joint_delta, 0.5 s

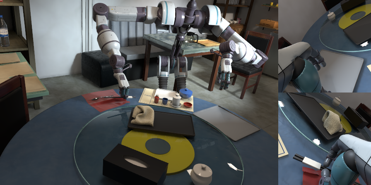R joints 58 92 -72 111 56 -21 29, 530 -538 46, 0 0 -100, 98 20 0, 0, tips 24 43 133, 27 70 136, 9 55 79. L joints 70 45 -55 128 36 -87 54, 622 99 206, 1 -1 -100, -98 20 -1, 77, tips 21 -9 153, 30 -106 155, 6 -106 155. Torso joints 484. Base. Camera 1977 -734 794, -88 19 -43, 16 98 9

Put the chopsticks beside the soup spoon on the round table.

R457542502474718574249501t501505498i501497498m500500500 L500500500500500500500501t500500500i500500500m500500500 B500500500
